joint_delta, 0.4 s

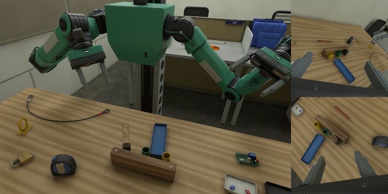R joints 70 13 -54 101 -116 88 23, 592 88 1032, 29 51 -81, 80 -60 -9, 62. L joints 1 46 53 111 -76 94 -15, 441 538 1073, 70 -62 -35, -54 -78 31, 110. Torso joints 566. Camera 1033 443 1319, -79 -33 -52, -39 92 1

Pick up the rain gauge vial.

R550367412356440563614500 L500500500501500500501500
